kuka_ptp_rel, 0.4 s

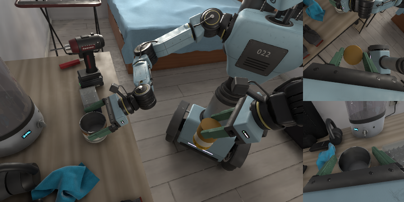R joints 46 47 -47 92 -6 -78 -102, 614 -458 780, 70 -63 -34, -68 -74 -2, 108. L joints 103 0 -90 47 -55 79 -53, 532 -101 928, -9 -52 -85, -98 18 -1, 56. Torso joints 78. Camera 832 -164 1276, -63 -24 -74, -45 89 9

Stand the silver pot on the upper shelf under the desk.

R: PTP_REL {A1 -0.99, A2 -0.64, A3 -0.57, A4 -1.42, A5 -1.32, A6 1.26, A7 1.44}
L: GRIP(46.3)
